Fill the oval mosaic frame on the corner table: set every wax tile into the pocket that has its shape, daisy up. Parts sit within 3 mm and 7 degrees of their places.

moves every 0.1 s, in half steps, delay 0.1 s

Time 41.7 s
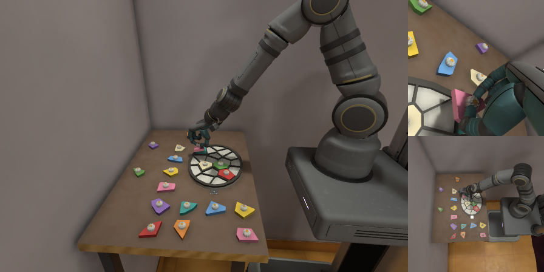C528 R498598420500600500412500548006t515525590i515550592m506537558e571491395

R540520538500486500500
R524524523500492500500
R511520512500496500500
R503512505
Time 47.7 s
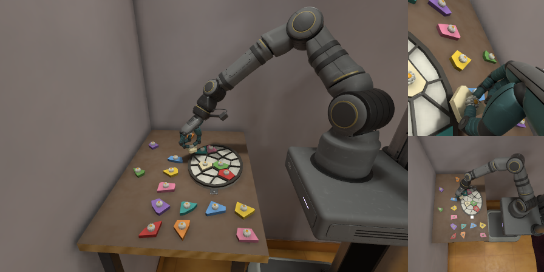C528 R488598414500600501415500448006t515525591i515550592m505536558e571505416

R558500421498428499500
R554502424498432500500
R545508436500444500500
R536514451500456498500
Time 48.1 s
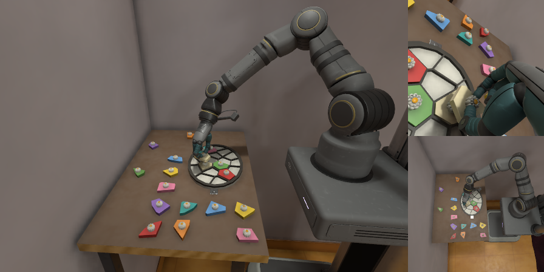C528 R498598399500600500445500416006t515525591i515550592m505536558e573505417

R523522468500472498500
R514528480500482498500
R506522490
hold
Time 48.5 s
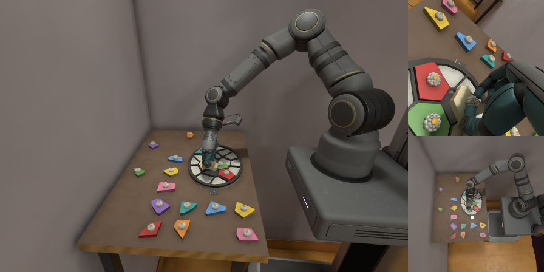C528 R504602393500600500464500407006t515525591i515550592m505536558e572506418

hold
hold
R499502502
R497506503
R498510500
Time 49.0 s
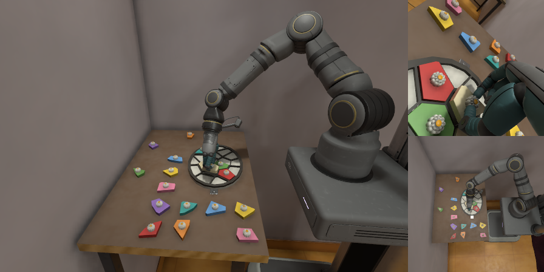C528 R504603392500600500465501406006t515525591i515550592m505536558e571507418

R498514500500498500500
R500514500
R498512500
R500508500
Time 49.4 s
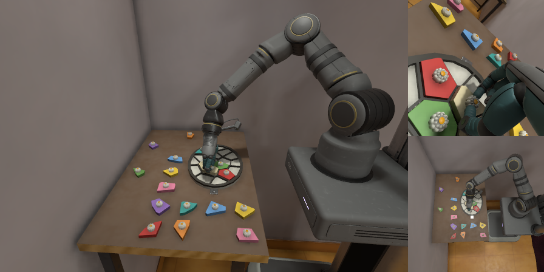C528 R504606392500600500466500406006t515525591i515550592m505536558e570509419

hold
hold
hold
R498500500t500502499
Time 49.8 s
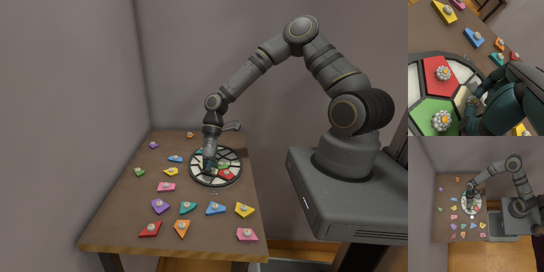C528 R504607392500600500466501406006t515525591i515550592m505536558e569509420

Rt500501500i500499500
Rt500499500i500501500
Rt500498500
R500492500t500498500i500502500
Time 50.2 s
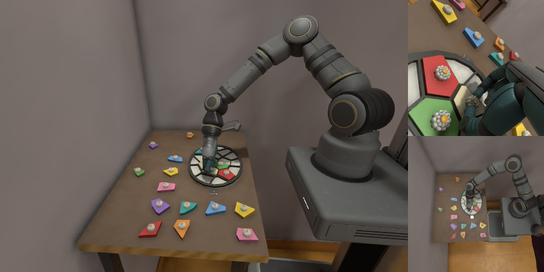C528 R504607392500600500466501406007t515524591i515551592m505536558e569510420

R500482498500502500500t500497500i500503500
R502466489500508500500t499495500i499507500m500500501
R500454475500516500500i499507500m500500502
R501460451500528500500t499498500m500500503
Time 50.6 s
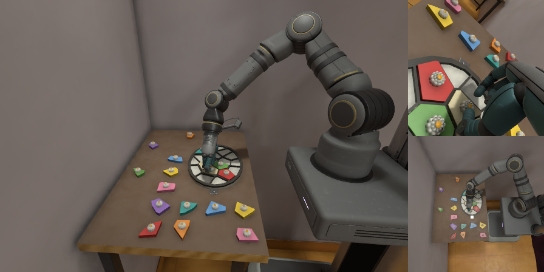C528 R504603391500600501464501407013t514520591i514556592m505536558e570508419

R502472428500542500500i500502499m500500503
R503488407500554500500
R502496395498564500500m500500502
R504502392498566500500
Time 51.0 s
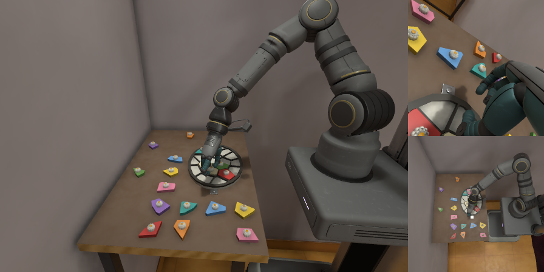C528 R504598378501600501440501420016t514519591i514559591m505536561e574499411

R505506396499562502500
R504516413500552502500
R503524432500542502500
R500530457500528500500
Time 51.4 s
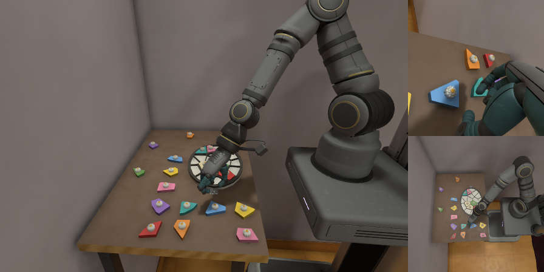C528 R505600360500600500415500447016t514519591i514559591m505536563e571494402

R500532475500516500500
R500522490500508500500
hold
hold
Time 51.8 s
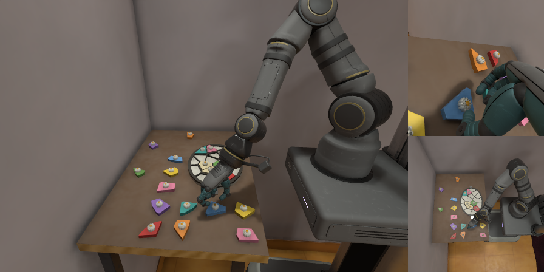C528 R505605355500600500410500457016t514519591i514559591m505536563e565496400

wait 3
R498500500
hold
hold
R498498500
hold
hold
R500514500t501503500i500498500
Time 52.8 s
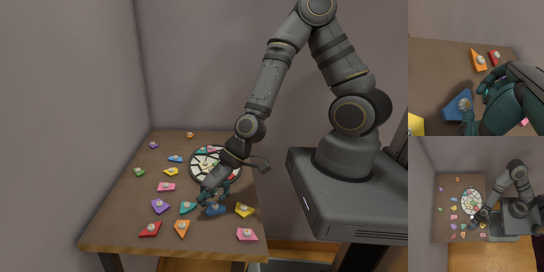C528 R505605355500600500410500457016t514519591i514559591m505536563e564496400

R500526500t501505500i500495501
R500526500498500500500
R500514500i500495500
Rt500502500i501494500
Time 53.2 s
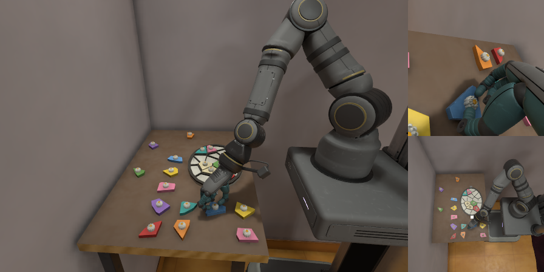C528 R505609355500600500410500456010t515523591i514555592m505536562e562500403

Rt500502500i501494500
Rt500502500i501495500
R500498500t500499499i500499499
R500490500t500501499i500498498m500500498
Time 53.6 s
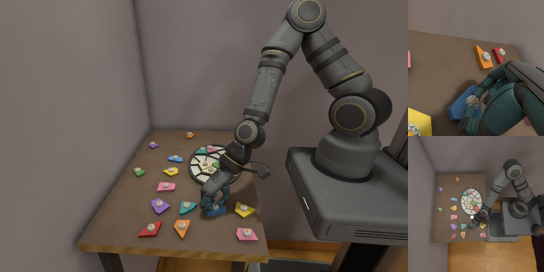C528 R505609355500600499410500457006t515524591i515551593m505536562e561500404

R499480502m500500497
R497464515500508500500t500503499i500497499
R495454530500516500500m500500497
R494454553500530500500
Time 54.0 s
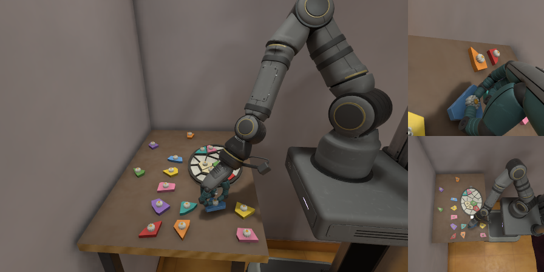C528 R505604356500600500409499459006t514525590i515550592m505536560e564497402

R490462574500544500500
R485476596500558500500e537474473
R482488609500566500500e522484480
R482496617500570500500e509492486
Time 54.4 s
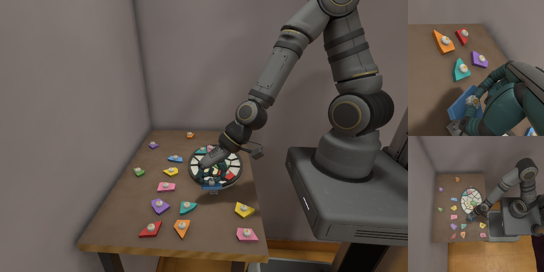C528 R503598370499600499401499486006t514525590i515551592m505536558e573490396

R482498619500570498500e499496488
R482500619501570498500
R482500619502570500500
R483502615502568500500
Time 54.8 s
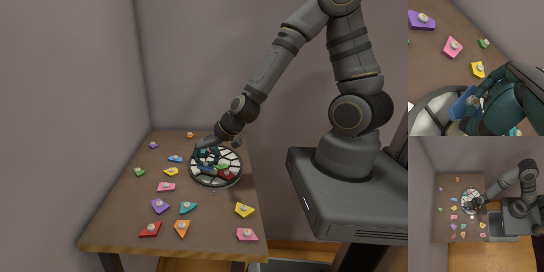C528 R499598394500600499406500535006t514525590i515551592m505536558e573490394

R484502608500564500500
R486508591500554500500
R490514570502542500500e481522531
R492522547502528500500
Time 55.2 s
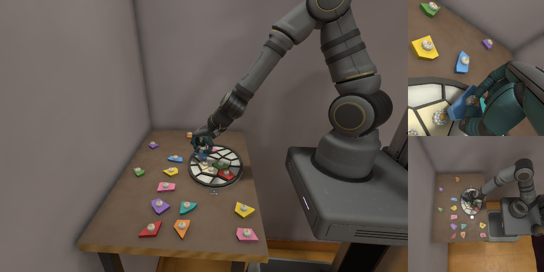C528 R497599409500600499422500563006t514525590i515551592m505536558e570492396

R496526528502518500500
R497520513
hold
hold
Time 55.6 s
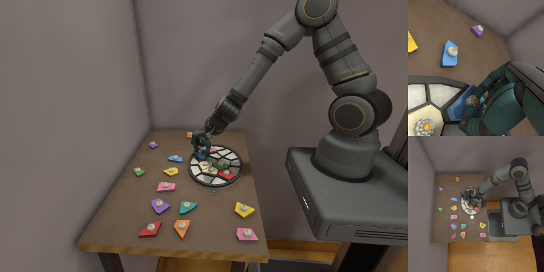C528 R496603414500600500430500571006t514525590i515551592m505536558e567496401

R500500500
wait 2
R500504500500504500500
R500508500500510500500
R500512502
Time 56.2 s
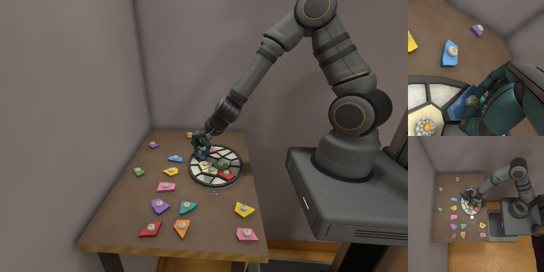C528 R496603414500600500430500572006t514525590i515551592m505536558e566496402

R498512500
R498512500
R498512500
hold
